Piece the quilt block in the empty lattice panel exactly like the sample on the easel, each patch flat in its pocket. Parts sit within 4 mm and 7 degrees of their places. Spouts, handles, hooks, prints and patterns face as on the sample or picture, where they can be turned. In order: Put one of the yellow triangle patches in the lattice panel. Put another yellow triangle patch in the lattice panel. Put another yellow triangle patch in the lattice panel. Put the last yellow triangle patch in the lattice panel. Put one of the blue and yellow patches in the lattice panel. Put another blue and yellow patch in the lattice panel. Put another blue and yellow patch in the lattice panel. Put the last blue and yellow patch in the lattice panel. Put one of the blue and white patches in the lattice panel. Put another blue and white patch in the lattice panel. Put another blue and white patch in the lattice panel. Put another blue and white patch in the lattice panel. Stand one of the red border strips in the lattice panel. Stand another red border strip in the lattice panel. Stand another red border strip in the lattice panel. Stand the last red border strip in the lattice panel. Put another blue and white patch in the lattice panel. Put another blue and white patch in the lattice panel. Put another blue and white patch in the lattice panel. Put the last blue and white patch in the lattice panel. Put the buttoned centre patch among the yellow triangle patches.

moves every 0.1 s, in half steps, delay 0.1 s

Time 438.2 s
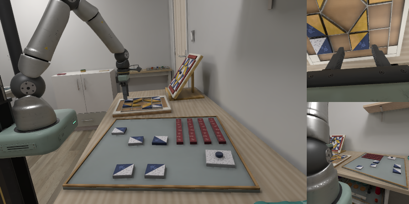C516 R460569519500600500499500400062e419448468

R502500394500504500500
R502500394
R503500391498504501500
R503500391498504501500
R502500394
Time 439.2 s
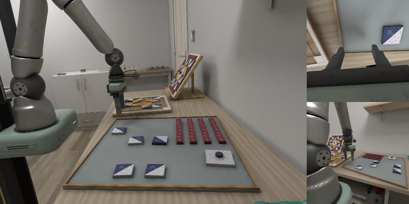C516 R462569459500600500492500400062e407440444

R500522414
R500534436500504500500
R500534462
R501528482
hold
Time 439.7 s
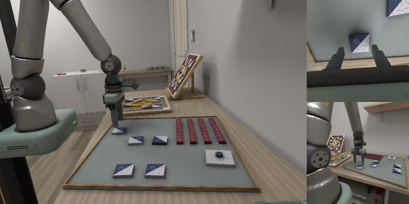C516 R462576438499600501489501401062e412442438

R502504499
R500500500
hold
R500502500
R501514502
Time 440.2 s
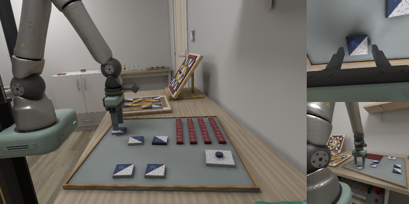C516 R462578438500600500489500401062e414442438

R502528504
R501526502500498500500
R500516500
hold
hold
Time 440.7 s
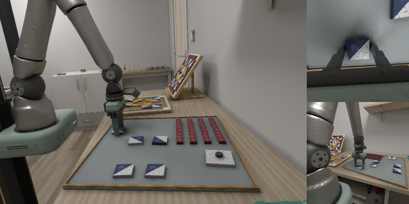C516 R462583438500600500490500400062e419445437

R500500500499500498487
hold
hold
hold
R500496500
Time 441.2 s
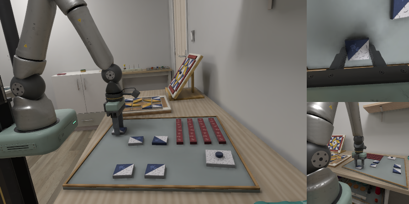C516 R462583438500600500490500400051e419445438

R500480500500502500500
R500464504500508500500
R500454520501518502500
R501452535501530502500
R499458551500536500500
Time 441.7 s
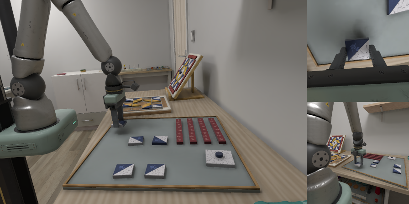C516 R462575441500600500480500402051e412442439

R499470560500536500500
R499484564500534500500
R499496566500534500500
R500500568500536500500
R500500568500536500500
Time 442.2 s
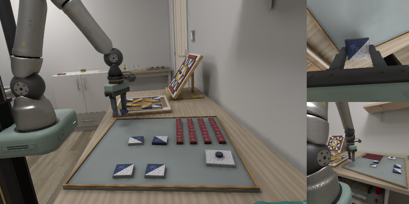C516 R462569458500600500448500414051e406440445

R499500566500536500500
R499500566502536499500
R499500566502534499500
R498500567501534502500
R499502566501536502500
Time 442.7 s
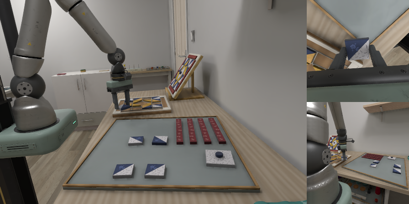C516 R461569477500600500423500437051e408441452

R499500566500536500500e512508521
R499500566502536499500
R499502566502536499500
R500502568500536500500
R499506564500534500500
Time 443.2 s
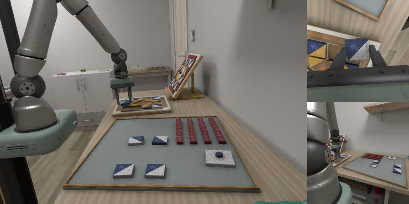C516 R461569495500600500406500467051e411443460

R500520553500534500500
R499534540500534500500
R500534524502526499500
R500526509502516499500
R501514502500508500500
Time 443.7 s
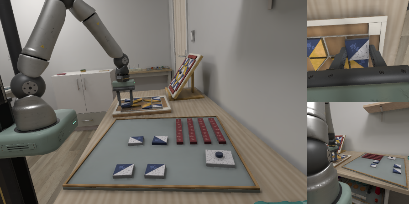C516 R461576506500600500400500495051e416448470

hold
hold
hold
R500504500500498500500
R500508500
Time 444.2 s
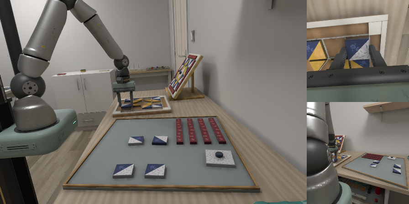C516 R461577507500600500400500497051e417448471

R500514500
R500516500
R500512500
R499508498500500500504
hold
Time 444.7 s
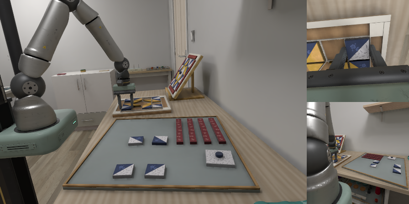C516 R461581507500600500400500496051e418450472

R500498500
R502480499
R504462494500500500479
R515454475500502500500
R530454455500504500500
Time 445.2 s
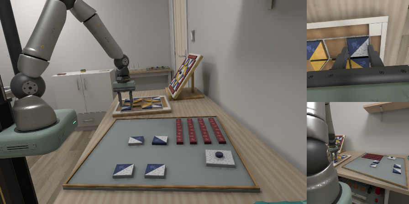C516 R462575505500600500400500497034e416448470

R546468437500504500500
R553482423500504500500
R557494417
R558498416500504500500
R558502416
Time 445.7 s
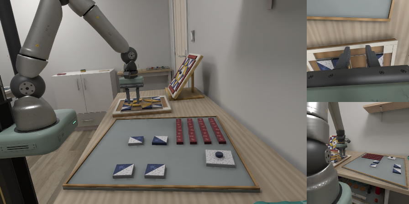C516 R475569486500600500400500500034e417446461

R558500414499504498500
R558500414
R558500416500504500500
R558500416
R557500417500504500500
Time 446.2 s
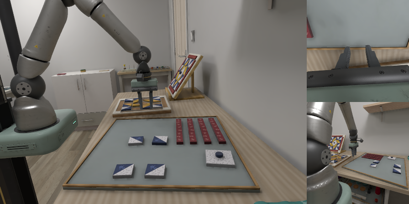C516 R492569462500600500400500504034e425448454

R557500417
R558502416499504498500
R558500416499504498500
R558500416e539526460
R558500416500504500500e538530458
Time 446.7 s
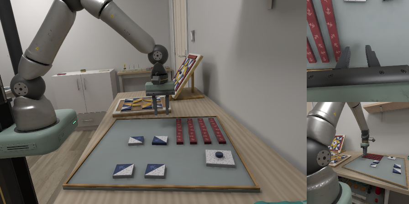C516 R508569439500600500400500507034e435454445

R555498418e536532464
R544494434500504500500e529526471
R534490449e519518478
R522492470497502499500e510510489
R509494487
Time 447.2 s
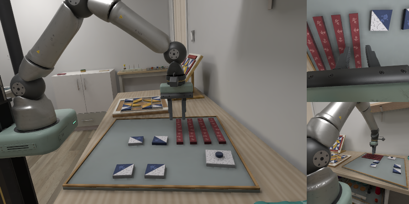C516 R520568421500600500401500510034e444462436

hold
hold
hold
R500534500
R500566500
R501568502
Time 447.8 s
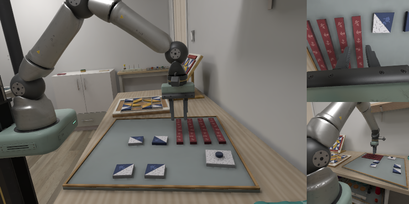C516 R521570420500600499401500511034e446463435

R499550503
R500532500
R500518500
hold
hold
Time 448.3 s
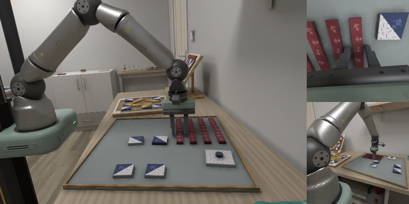C516 R521582420500600499401500511034e451469435

R500500500500502500486
hold
hold
hold
R500498500
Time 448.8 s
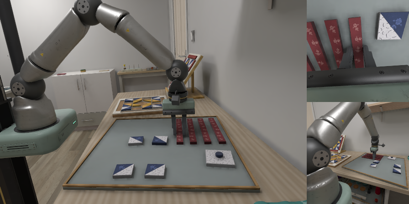C516 R521583420500600500401500511023e451469435

R501488506
R501476517
R503462525
R503452531
R505446540
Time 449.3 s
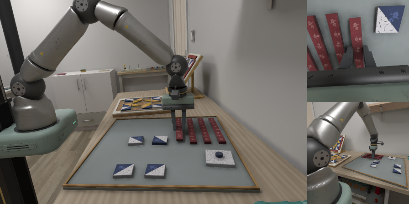C516 R521578423500600500401500511023e449466437

R508444547
R508446556
R506444561
R505442559
R503444556502498499500
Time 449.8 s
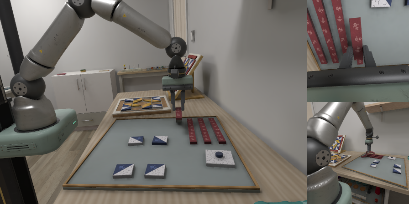C516 R523562437500600499401500511023e443461444

R495454562503494501500
R485460568501488502500
R481466564500486500500
R477470555500488500500
R469476554500486500500
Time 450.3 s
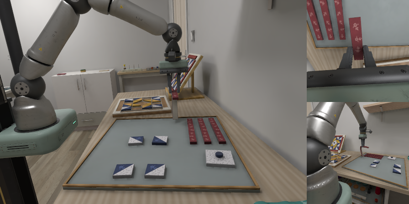C516 R520549454500600500400500504023e437456450

R463482559500480500500
R457486559500478500500
R454490558500476500500
R451492556500476500500
R450492554500474500500
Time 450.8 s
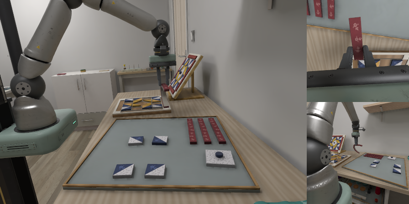C516 R510545470500600500401500485023e428450454

R448494555501472502500
R446494555501472502500
R444496556500472500500
R442498557500470500500
R446498555500470500500
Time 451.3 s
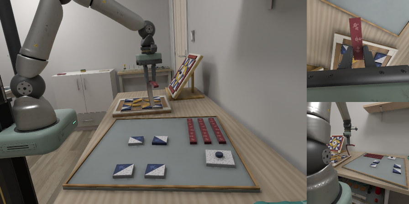C516 R495543485500600500408500460023e418445456

R450498554500470500500
R450498554501470502500
R450498558501470502500
R450500558500470500500
R450502560500470500500
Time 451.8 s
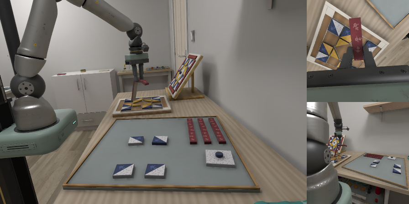C516 R480542501500600500424500435023e412443458

R454504558500470500500
R459504558500470500500
R458504561500470500500
R458504561500472500500
R458504563500472500500
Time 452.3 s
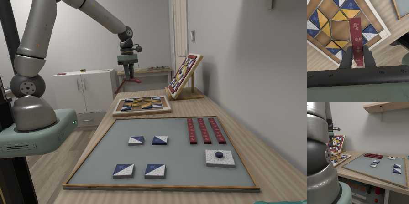C516 R467543517500600500446500416023e409443462

R459504565501472502500
R465506562501474502500
R470506560500476500500
R471504557500476500500e514514522
R472502559500476500500
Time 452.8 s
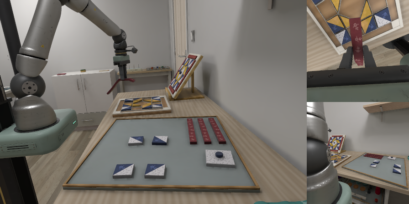C516 R457545535500600500469500405023e411445469

R476502557500476500500
R477504556502476499500
R490504546502480499500
R500506539501486502500
R505506540501486502500
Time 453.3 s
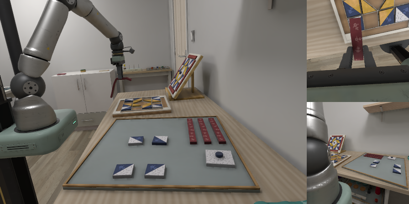C516 R451545550500600500491500400023e414449476

R507508539500484500500
R518512529499488498500
R533518520500492500500
R546522510
R556528503
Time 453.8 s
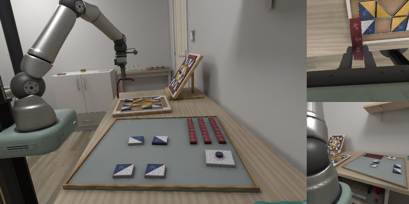C516 R455548559500600500503500400023e420456483

R560532501
R561534503
R560536501
R560538501
R558540502
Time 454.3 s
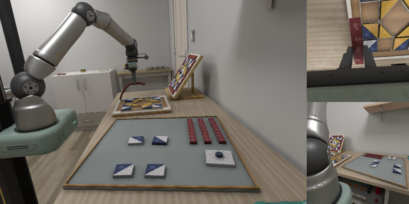C516 R472557559499600500503500400023e430464487

R554542502
R548540500
R544538500
R536534501
R527530501
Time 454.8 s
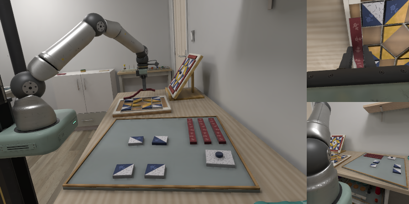C516 R486568560499600500503500400023e439475491

R518522501
R512516501
R504508500
hold
hold
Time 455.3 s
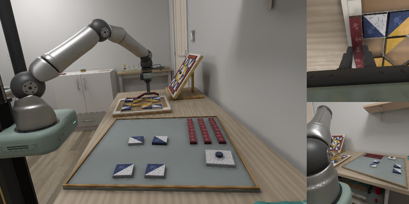C516 R491574560499600500503500400023e442480492

hold
R500506500
R498512501
R498518501
R500520500
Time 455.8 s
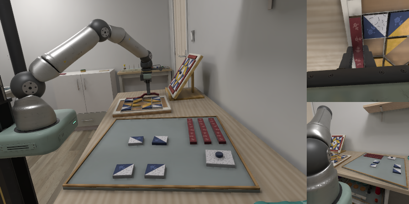C516 R491575560500600500503500400023e442481493

R500520500
R500518500
R500512500
R500508500500500500504
R500504500
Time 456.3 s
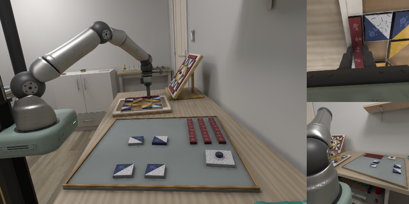C516 R490580560500600500503500400023e443483494

R502498499
R501480497500502500500
R503462492500506500507
R512452473500516500500e496470473
R523454450500526500500e500464461
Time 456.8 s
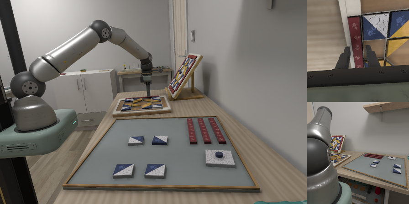C516 R491576559500600500501500400034e442481493

R534468425500530500500
R540486409500530500500
R546496402500530500500
R544498403500530500500
R544500403500530500500
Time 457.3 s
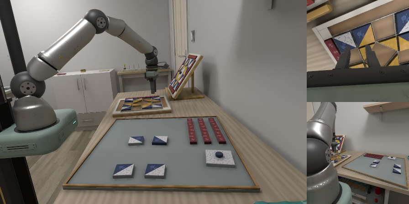C516 R500569538500600500474500403034e443472480

R544500403500532500500
R543500401498530501500
R544500403498530501500
R544500403500530500500
R544500403500530500500
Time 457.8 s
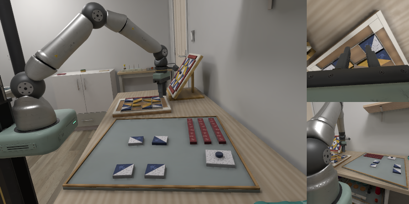C516 R512569511500600500447500415034e445468469

R545500400499530498500
R544500403500530500500
R544500403500530500500e518508457
R544502403500530500500
R543500401500530500500
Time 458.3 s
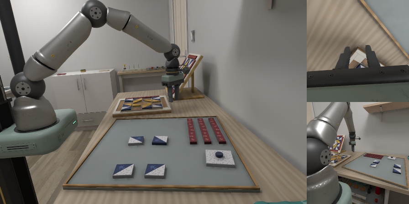C516 R525569484500600500425500434034e449469457

R542500404500532500500
R544500403500530500500
R546500402499530498500
R544500403498530501500
R544500403498530501500
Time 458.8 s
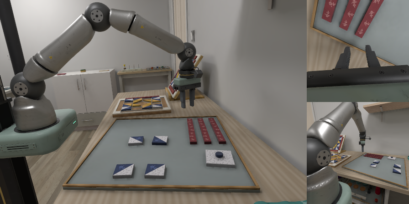C516 R537569457500600500409500459034e455474447

R544502403500530500500
R543500401499530498500
R544496403499530498500
R543494406500530500500
R535494422500530500500
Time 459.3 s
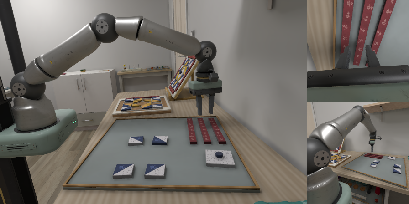C516 R549569430500600500401500487034e462486437

R526494442499530498500
R516494467499522498500
R506496484500514500500
hold
R502498499
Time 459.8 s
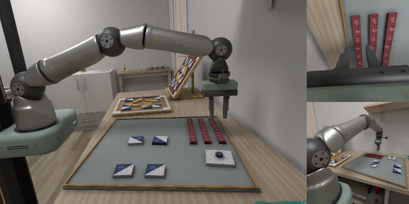C516 R555567416500600500401500511034e467496431

hold
hold
R498536501
R501568502
R501568502
